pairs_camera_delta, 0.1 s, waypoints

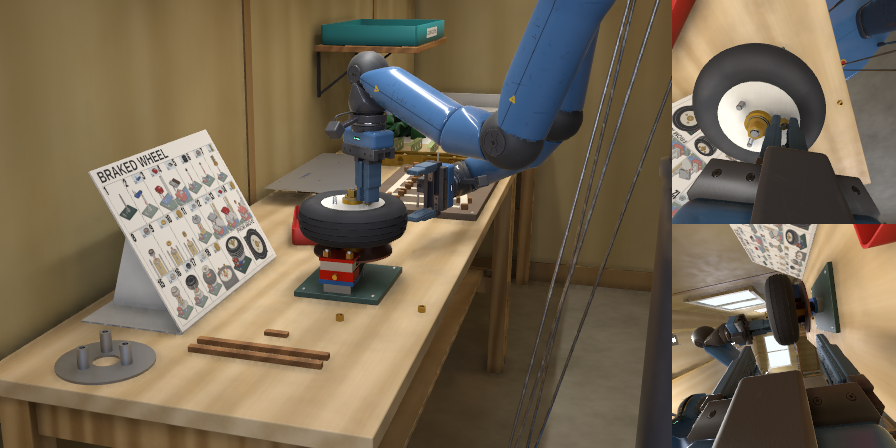R 164 -60 1760, -61 22 -76, 1 96 28, 88. L 59 -54 1557, 1 96 27, 58 22 -79, 12. Camera 556, -1 -96 -28

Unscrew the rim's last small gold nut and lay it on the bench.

R: position x=+0 y=-1 z=+0 rotation rx=+0.1 ry=-0.3 rz=-0.3 | L: position x=+0 y=+0 z=+0 rotation rx=-0.1 ry=-25.5 rz=-7.3 grip=-12
